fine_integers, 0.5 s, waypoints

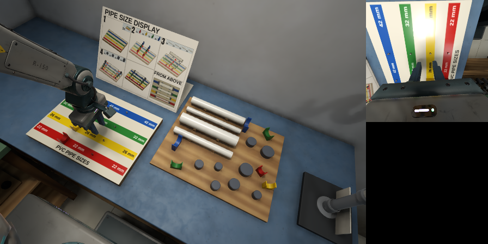R 424 207 902, 0 0 -100, -100 -8 0, 29. Base. Camera 209 -158 1493, 53 17 -83, 43 -90 9
42422,20680,90177,-23022,21316,23,2857,0,0,0

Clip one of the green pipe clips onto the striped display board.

44486,1427,88431,-24343,19817,-12,2857,-8,0,4
